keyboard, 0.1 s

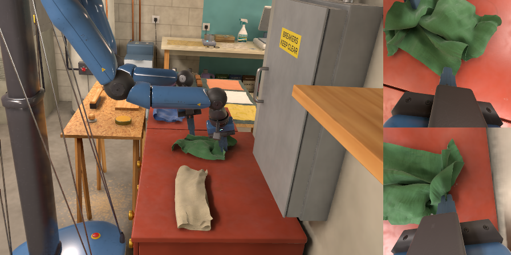R 157 578 1159, 23 94 26, 97 -24 -1, 2. L 39 591 1297, 19 91 -37, -98 16 -11, 0. Base. Camera 1530, 2 40 92, 100 -6 0

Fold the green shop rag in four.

R> x2 L> a3 w1
